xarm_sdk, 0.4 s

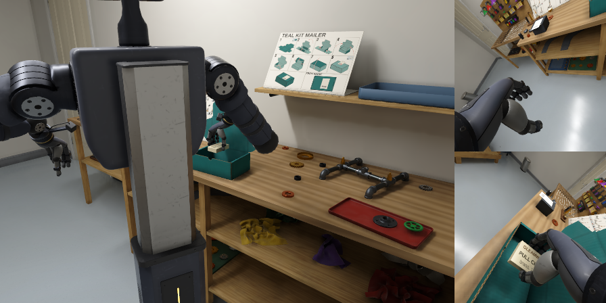R 528 -430 903, -1 0 -100, 89 45 -1, 50, tips 15 12 124, 21 77 125, 4 77 125, -12 76 122, -27 74 109. L 436 216 953, 0 0 -100, -94 35 0, 61, tips 15 -9 125, 21 -85 125, 4 -85 125, -13 -86 122, -27 -88 109. Base. Camera -782 169 1381, 84 -42 -33, -45 -89 -1
right.set_servo_cartesian([527.9, -430.3, 902.5, -179.6, -0.1, 117.0])
right.set_gripper_position(442)
right.move_thumb(14.6, 12.2, 124.3)
right.move_index(21.0, 77.5, 125.1)
right.move_middle(3.8, 76.8, 124.9)
right.move_ring(-12.4, 75.6, 121.7)
right.move_little(-27.1, 74.0, 108.8)
left.set_servo_cartesian([435.9, 216.1, 952.5, 179.9, -0.3, -110.2])
left.set_gripper_position(543)
left.move_thumb(15.1, -8.8, 124.7)
left.move_index(20.9, -85.4, 125.4)
left.move_middle(4.3, -85.0, 125.3)
left.move_ring(-12.6, -86.1, 121.7)
left.move_little(-27.5, -88.1, 109.3)
base.move(0.0, 0.0, 0.0)

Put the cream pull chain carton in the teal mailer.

right.set_servo_cartesian([532.4, -427.5, 901.7, -179.8, -0.1, 117.2])
right.set_gripper_position(310)
right.move_thumb(15.3, 25.1, 123.2)
right.move_index(20.8, 70.0, 124.2)
right.move_middle(3.9, 73.3, 124.1)
right.move_ring(-12.7, 73.3, 121.7)
right.move_little(-27.1, 73.8, 108.8)
left.set_servo_cartesian([435.2, 216.0, 952.8, 179.9, -0.3, -110.3])
left.set_gripper_position(544)
left.move_thumb(14.9, -7.8, 124.6)
left.move_index(20.9, -85.6, 125.3)
left.move_middle(4.3, -84.9, 125.4)
left.move_ring(-12.6, -86.2, 121.7)
left.move_little(-27.6, -87.6, 109.5)
base.move(0.1, 0.0, 0.0)
